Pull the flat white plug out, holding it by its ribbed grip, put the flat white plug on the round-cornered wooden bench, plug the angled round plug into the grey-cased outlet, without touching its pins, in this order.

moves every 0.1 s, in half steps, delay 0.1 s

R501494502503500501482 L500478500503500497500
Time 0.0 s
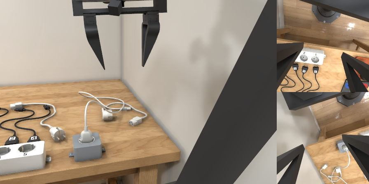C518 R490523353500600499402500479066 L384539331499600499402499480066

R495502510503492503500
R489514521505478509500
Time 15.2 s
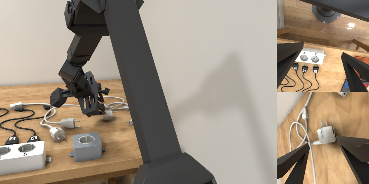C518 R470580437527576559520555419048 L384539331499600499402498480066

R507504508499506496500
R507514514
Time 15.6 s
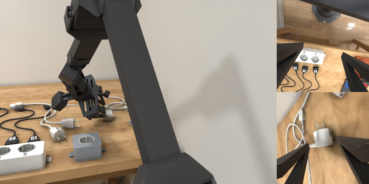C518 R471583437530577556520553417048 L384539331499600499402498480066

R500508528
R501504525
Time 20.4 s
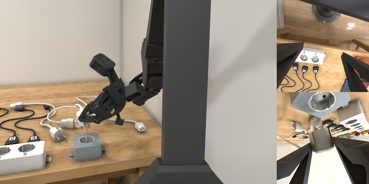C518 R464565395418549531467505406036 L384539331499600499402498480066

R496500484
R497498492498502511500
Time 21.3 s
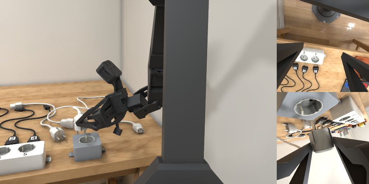C518 R464567392414541531466499406036 L384539331499600499402498480066

R509522512
R505514513
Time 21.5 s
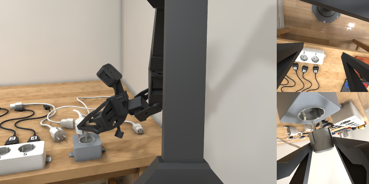C518 R464569392415543530467500406036 L384539331499600499402498480066

R502506512
hold
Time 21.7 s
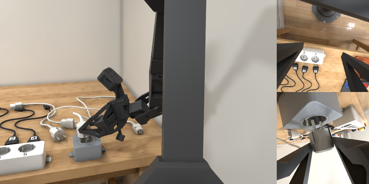C518 R465572392415543529468500405036 L384539331499600499402498480066

R502494512
hold
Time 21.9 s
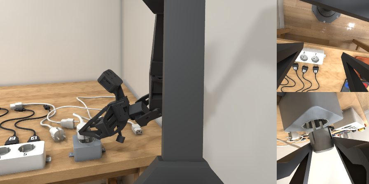C518 R465573392415543529468500405036 L384539331499600499402498480066

hold
R505496507503504503500
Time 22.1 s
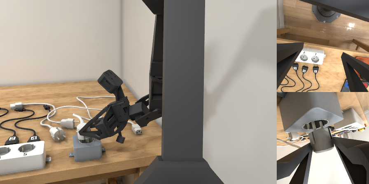C518 R465573392415543529468500405036 L384539331499600499402498480066

R508500504502504506500
R509502501
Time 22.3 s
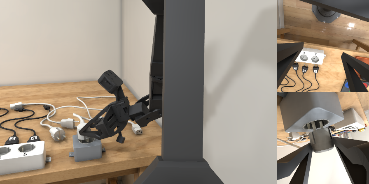C518 R465573392415543530467501406036 L384539331499600499402498480066

R510502498
hold
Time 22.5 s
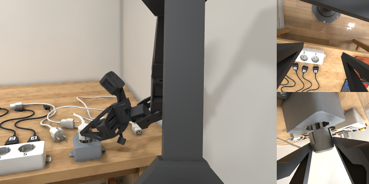C518 R466574392414542531467501406036 L384539331499600499402498480066

hold
hold
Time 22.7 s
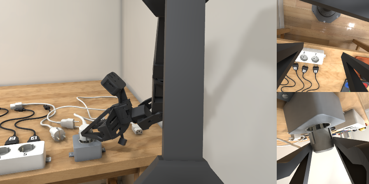C518 R466574392414542531466501406036 L384539331499600499402498480066

hold
R500500500499504503500
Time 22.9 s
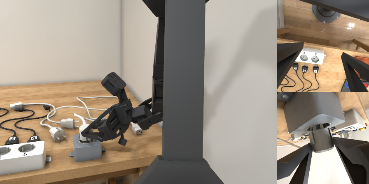C518 R466574392414542531466500406036 L384539331499600499402498480066

R500506500500504500500
R500508500
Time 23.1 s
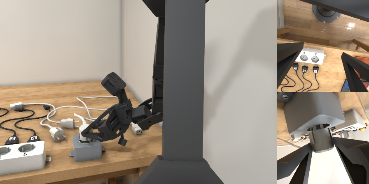C518 R466574392414541531466500406036 L384539331499600499402498480066

R500508500
R499508498498502501500
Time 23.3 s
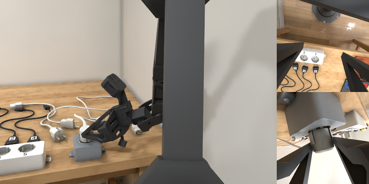C518 R467575392415542532465501406036 L384539331499600499402498480066

R499510498
R501516497
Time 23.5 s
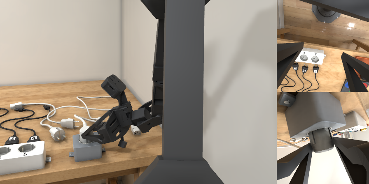C518 R467576392415542532465500406036 L384539331499600499402498480066

R500518496498500501500
R500514496
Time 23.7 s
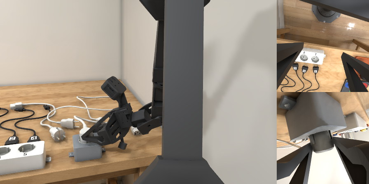C518 R467577392415542532465501406036 L384539331499600499402498480066

hold
R499508498
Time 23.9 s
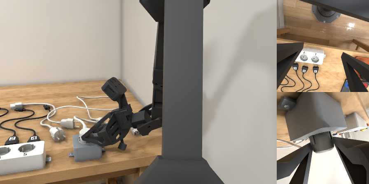C518 R467577392415541532465501406036 L384539331499600499402498480066

R500504500497500499500
R500502500
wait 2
R500502500497500499512
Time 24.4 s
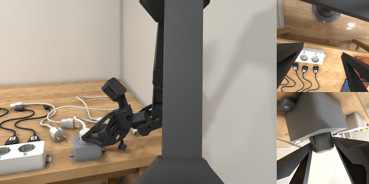C518 R467577392415541532465500406036 L384539331499600499402498480066

hold
hold
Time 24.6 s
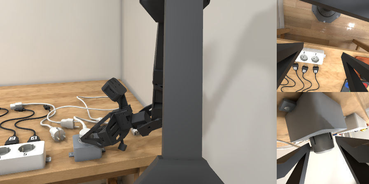C518 R467578392415542532465499406048 L384539331499600499402498480066

hold
R503488503502500493500
